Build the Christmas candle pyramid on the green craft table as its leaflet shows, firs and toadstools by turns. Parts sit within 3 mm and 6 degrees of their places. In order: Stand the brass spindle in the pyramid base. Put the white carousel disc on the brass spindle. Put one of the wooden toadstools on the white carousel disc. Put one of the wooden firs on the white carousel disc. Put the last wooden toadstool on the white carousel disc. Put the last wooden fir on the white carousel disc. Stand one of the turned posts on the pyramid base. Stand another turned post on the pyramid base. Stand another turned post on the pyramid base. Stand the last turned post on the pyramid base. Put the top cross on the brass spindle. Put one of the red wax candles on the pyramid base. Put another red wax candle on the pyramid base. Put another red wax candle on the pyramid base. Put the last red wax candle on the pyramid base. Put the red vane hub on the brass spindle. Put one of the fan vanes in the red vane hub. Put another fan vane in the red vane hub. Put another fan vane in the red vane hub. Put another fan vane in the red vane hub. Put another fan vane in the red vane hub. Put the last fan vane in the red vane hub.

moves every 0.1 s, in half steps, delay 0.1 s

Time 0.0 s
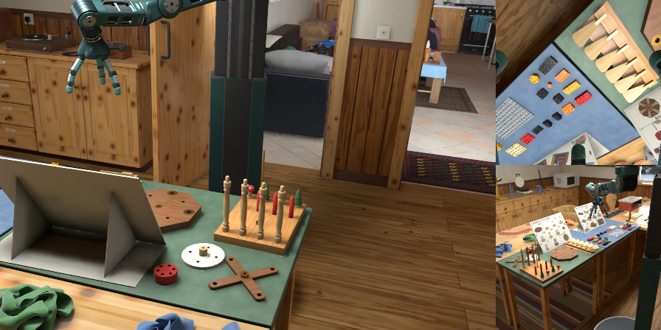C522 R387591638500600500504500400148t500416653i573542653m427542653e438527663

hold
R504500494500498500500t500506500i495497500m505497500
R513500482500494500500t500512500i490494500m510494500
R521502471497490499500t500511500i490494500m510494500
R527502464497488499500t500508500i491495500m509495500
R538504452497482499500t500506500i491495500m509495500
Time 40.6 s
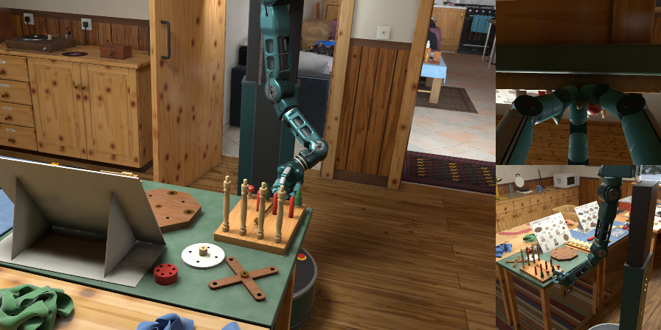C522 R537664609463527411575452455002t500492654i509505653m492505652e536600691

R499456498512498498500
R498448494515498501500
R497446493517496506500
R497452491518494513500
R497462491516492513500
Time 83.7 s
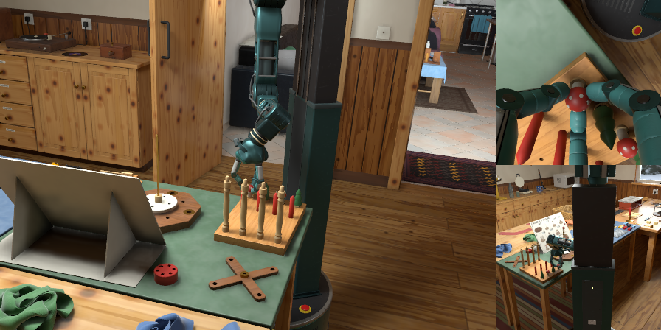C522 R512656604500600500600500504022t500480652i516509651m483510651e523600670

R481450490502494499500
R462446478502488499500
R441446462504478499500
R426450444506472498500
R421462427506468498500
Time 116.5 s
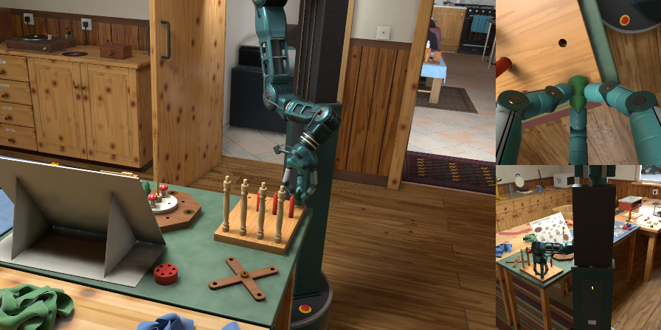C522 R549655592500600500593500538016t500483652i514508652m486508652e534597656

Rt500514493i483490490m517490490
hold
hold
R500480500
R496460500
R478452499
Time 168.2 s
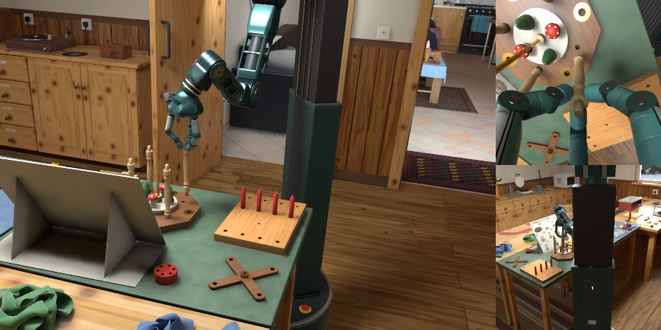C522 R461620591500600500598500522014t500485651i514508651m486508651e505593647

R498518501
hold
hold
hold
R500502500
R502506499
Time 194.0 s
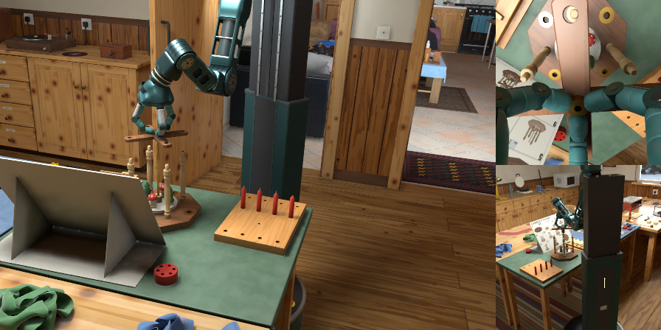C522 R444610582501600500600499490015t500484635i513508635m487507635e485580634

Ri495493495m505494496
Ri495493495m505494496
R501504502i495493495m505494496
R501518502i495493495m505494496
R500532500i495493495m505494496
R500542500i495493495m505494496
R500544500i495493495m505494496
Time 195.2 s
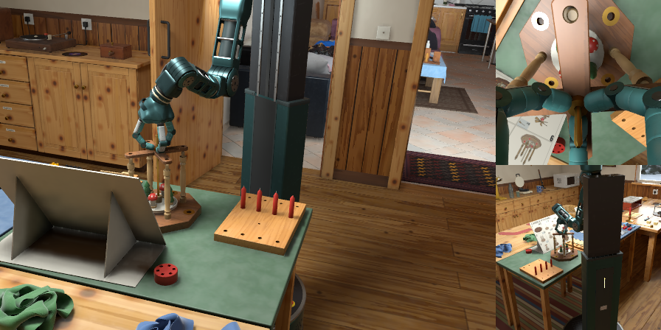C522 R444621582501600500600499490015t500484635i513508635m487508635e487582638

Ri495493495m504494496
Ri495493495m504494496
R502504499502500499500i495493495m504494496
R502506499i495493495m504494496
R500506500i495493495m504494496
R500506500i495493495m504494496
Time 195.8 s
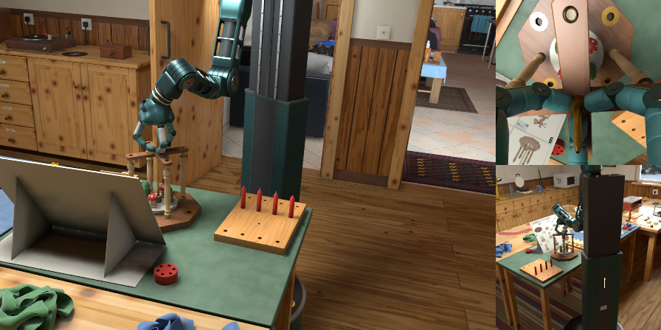C522 R444623582501600501600499490015t500484635i513508635m487508635e487582638

R500508500i495493495m504494496
R500508500i495493495m504494496
R500510500i495493495m504494496
R500512500i495493495m504494496
R500512500i495493495m504494496
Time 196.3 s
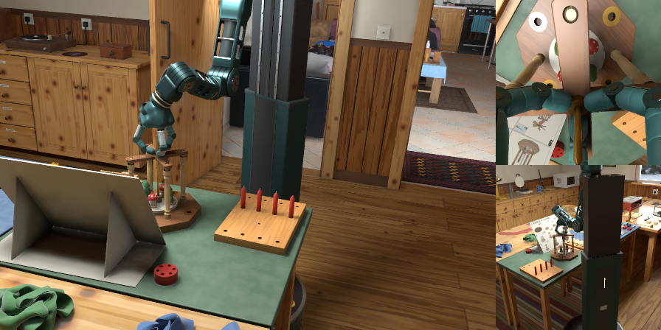C522 R444625582501600501600499490015t500484635i513508635m487508635e487582639

R500508500i495493495m504494496
R501504502i495493495m504494496
Ri495493495m504494496
R500500500i495493495m504494496
Ri495493495m504494496
Rt500504498i497495496m503496497
Rt500501499i499499499m501499499
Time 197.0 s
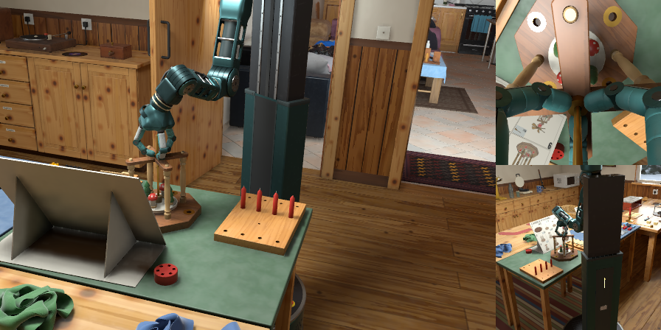C522 R444626582501600501600499490015t500484635i513508635m487508635e487582639

Rt500499500i501500500m499500500
Rt500498500i501501500m499501500
Rt500498500i502501500m498501500
Rt500497500i502501500m498501500
Rt500497500i503502500m497502500
Rm497502500
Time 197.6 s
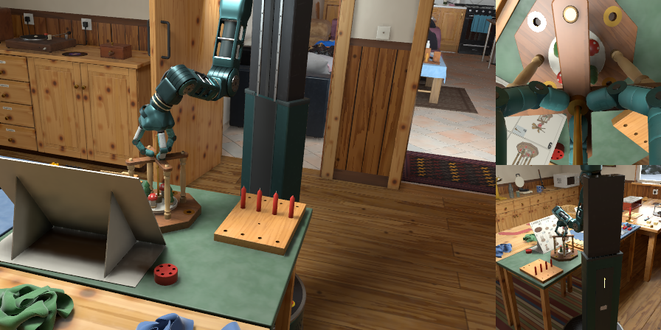C522 R444626582501600500600499490021t500480636i516509636m484509636e487582639

Rt500498500
Rt500499501i502501501
Rm499501501
R500498500
R500496500
hold
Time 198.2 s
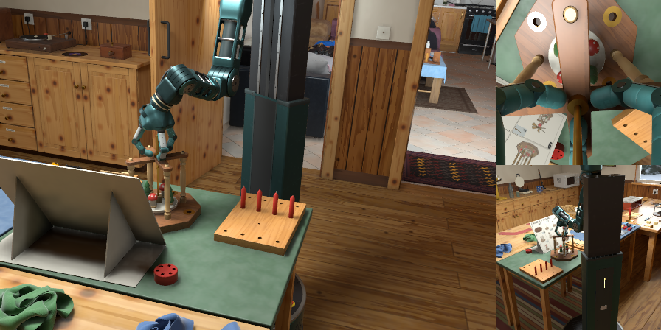C522 R444626582501600500600499490028t500478637i519511636m481511637e487582639

hold
R500482500
R500462500
R500446500
R500442500
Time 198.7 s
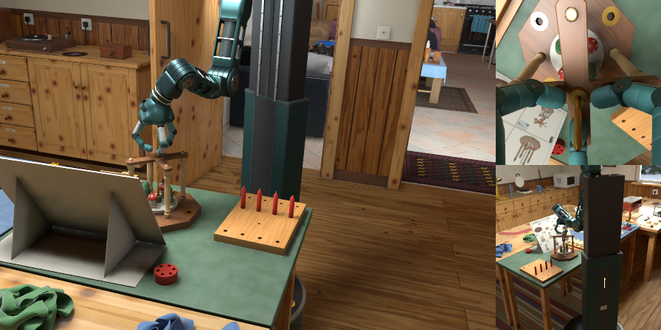C522 R444619582501600500600499490028t500478637i519511636m481511637e486582637

R500438500502500499500
R500440500
R499450498
R499464498
R500478500
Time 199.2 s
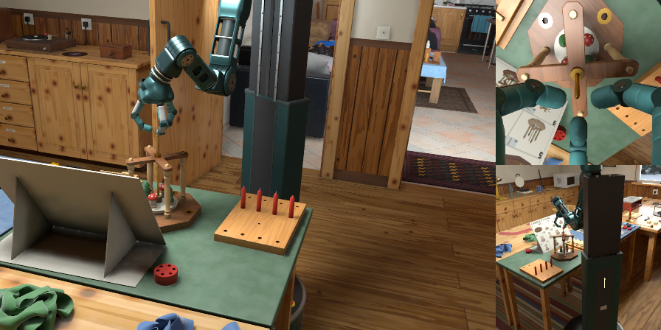C522 R444606582501600501600499490028t500478637i519511636m481511637e484580632

hold
hold
hold
Rt500497502i502501502m498501502
Rt500485511i513508511m486508511
Rt500463517i533519517m467519517
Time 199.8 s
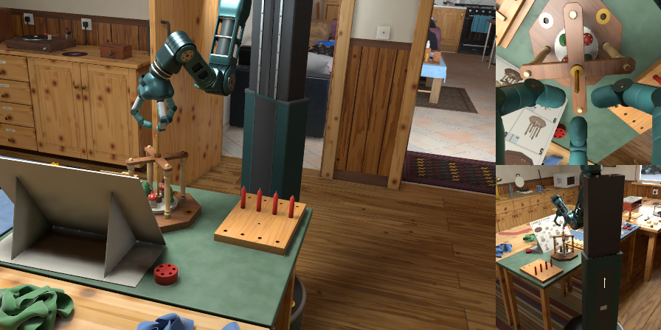C522 R444604582501600501600499490037t500473641i523513641m477513641e484579632

Rt500449513i545526513m454526513
Rt500460504i539523504m461523504
Rt500475498
hold
hold
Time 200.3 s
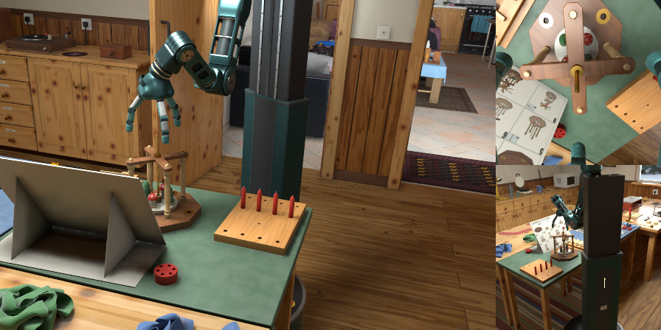C522 R444605582501600501600499490148t500417653i572542653m428542653e484579632

hold
hold
R519506510500498500500t500510500i496497500m504497500
R540512521500496500500t500513500i491495500m509495500
R565520536500492500500t500511500i490494500m509495500
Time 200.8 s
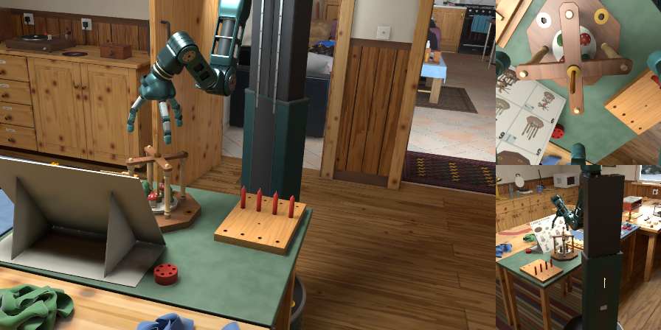C522 R448606584501600501600499492138t500425653i568539653m432539653e486581635

R582524542500490500500t500507499i491495499m509495499
R594528533500486500500t500505500i491495500m509495500
R599528514500482500500t500504500i490494500m509495500
R602532492500482500500t500505500i490494500m510494500
R600536476499484498500t500507500i490494500m509495500
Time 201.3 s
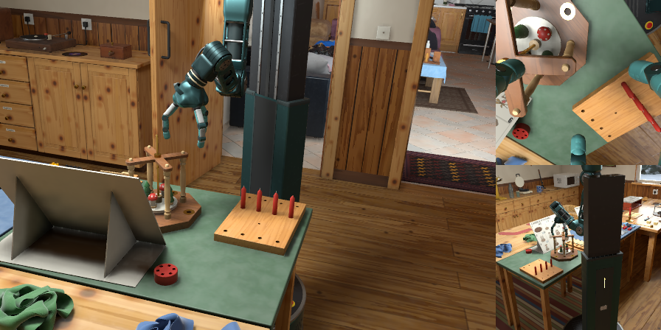C522 R472613589500600501600500505108t500435653i552530653m447531653e496585648

R598546472499488498500t500508500i490494500m509495500
R598556476t500508500i490494500m510494500
R593564487t500508500i490494500m510494500
R588568497499506498500t500508500i490494500m510494500
R579572505499510498500t500508500i489494500m511494500
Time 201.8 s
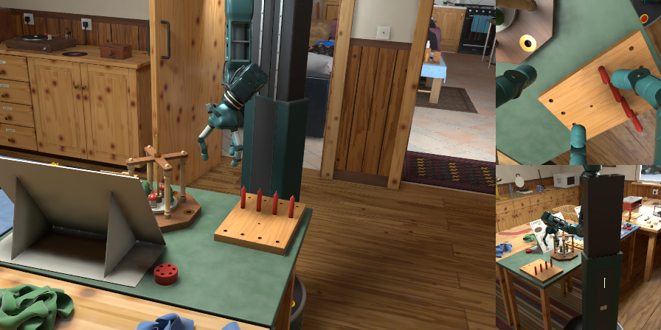C522 R497628585499600501600501509077t500447653i537521653m462522653e500585648

R567572509499510498500t500511500i489494500m511494500
R546562509499508498500t500512500i489494500m511493500
R524548506t500512500i489494500m511493500
R508526504t500512500i495497500m505497500
R501510502t500512500i495497500m506497500
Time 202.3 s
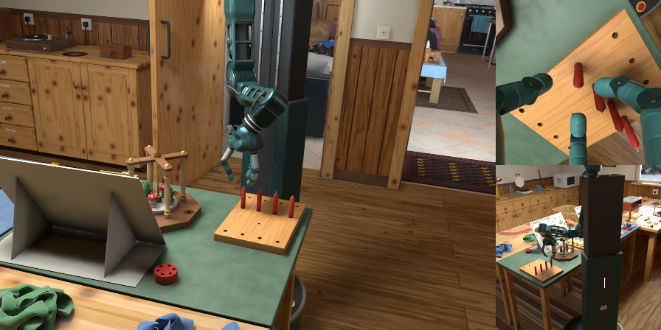C522 R507642586500600500600500503041t500465653i522513653m477513653e502585649

Rt500512500
Rt500502499i494497498m507496498
R500502500t500502500i499500500m501499500
R500518500t500503500
R499536498m499501500
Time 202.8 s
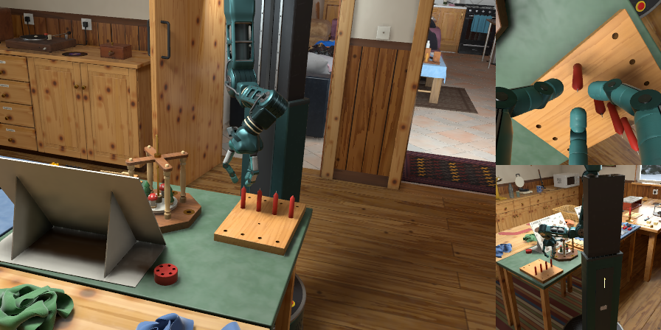C522 R507643586500600500600500503029t500475652i518511653m481511653e502585649

R499542498
R499538498
R500522500
R500508500
hold
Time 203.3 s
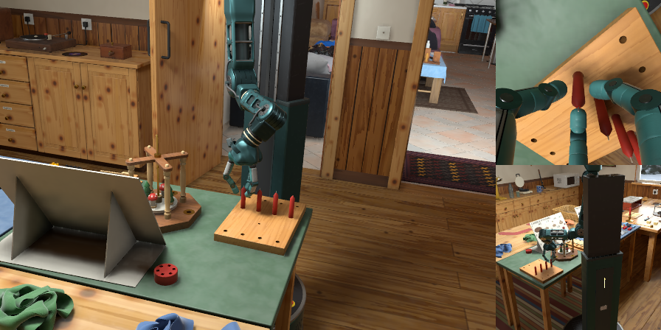C522 R507651586500600500600500503028t500478652i519511653m481511652e502584648

hold
Rt500503500i497498499m502499500
Rt500508500i495497499m507496500
Rt500505500i495497500m504498500
Rt500505500i496498500m504498500
Rt500504500i496498500m504498500
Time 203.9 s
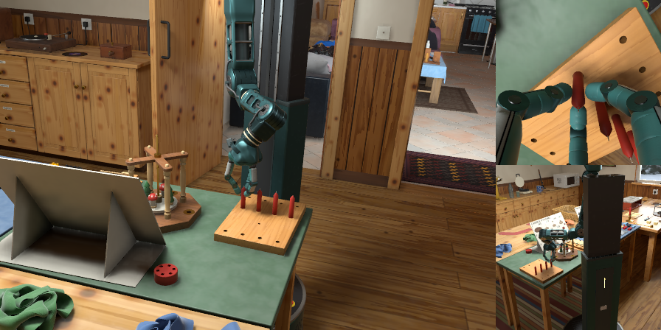C522 R507651586500600500600500503016t500484652i514508653m486508652e502585648

Rt500502499i497498499m503498499
Rt500507497i491495495m510494495
Rt500512493i485491490m516491490
Rt500514493i482490489m518490489
hold
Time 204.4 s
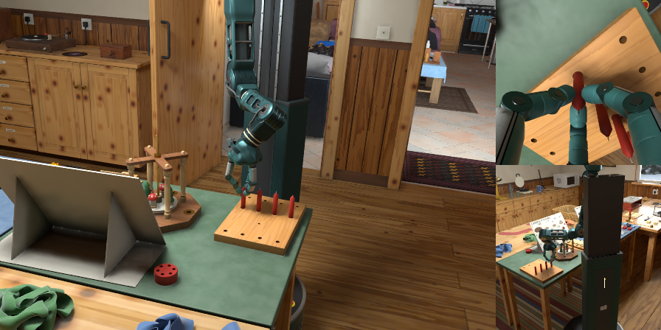C522 R507651586500600500600500503008t500488651i511506651m489506651e502585648

hold
R500480500
R500458500
R500446500
R496444500500498500500
R481440501500494500500
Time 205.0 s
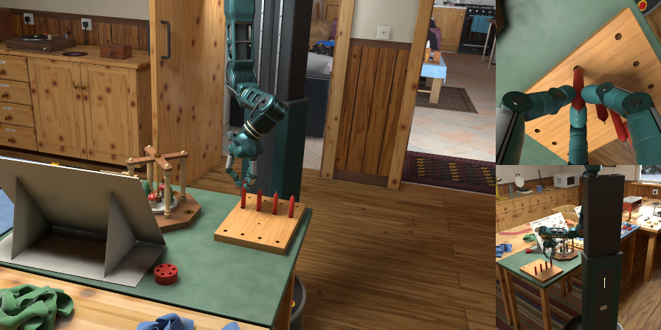C522 R507642586500600500600500503008t500488651i511506651m489506651e502585649

R464434501500492500500
R445428501500488500500
R432422502500484500500
R425420505500482500500
R421420506500484500500i486492491
